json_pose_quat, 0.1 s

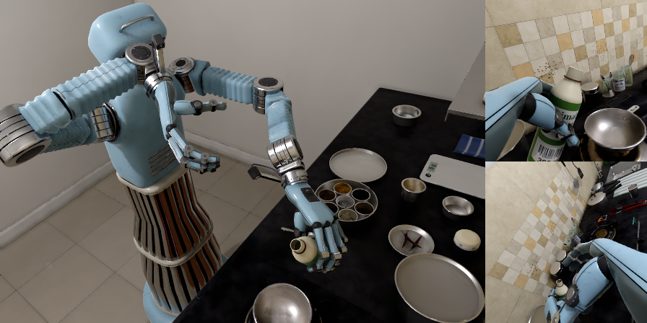R 499 -154 1341, 79 56 -26, 45 -80 -39, 108, tips 16 23 126, 25 155 127, 7 155 127, -11 156 122, -28 156 103. L 700 -150 1078, -4 -44 -90, -94 33 -12, 42, tips 16 -62 128, 24 -117 128, 6 -123 127, -12 -126 123, -28 -120 106. Camera 935 -594 1730, -52 61 -60, 80 59 -10
{"right": {"position": [0.499, -0.154, 1.341], "rotation": [0.303, -0.789, -0.080, -0.529], "gripper": 0.108, "thumb": [0.016, 0.023, 0.126], "index": [0.025, 0.155, 0.127], "middle": [0.007, 0.155, 0.127], "ring": [-0.011, 0.156, 0.122], "little": [-0.028, 0.156, 0.103]}, "left": {"position": [0.700, -0.150, 1.078], "rotation": [0.146, 0.551, -0.803, 0.173], "gripper": 0.042, "thumb": [0.016, -0.062, 0.128], "index": [0.024, -0.117, 0.128], "middle": [0.006, -0.123, 0.127], "ring": [-0.012, -0.126, 0.123], "little": [-0.028, -0.120, 0.106]}}

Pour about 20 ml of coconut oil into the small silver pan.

{"right": {"position": [0.498, -0.154, 1.342], "rotation": [0.303, -0.788, -0.081, -0.529]}, "left": {"position": [0.701, -0.155, 1.067], "rotation": [0.089, 0.557, -0.816, 0.125], "gripper": 0.027, "thumb": [0.016, -0.079, 0.125], "index": [0.024, -0.101, 0.125], "middle": [0.006, -0.112, 0.125], "ring": [-0.011, -0.121, 0.122], "little": [-0.028, -0.118, 0.106]}}
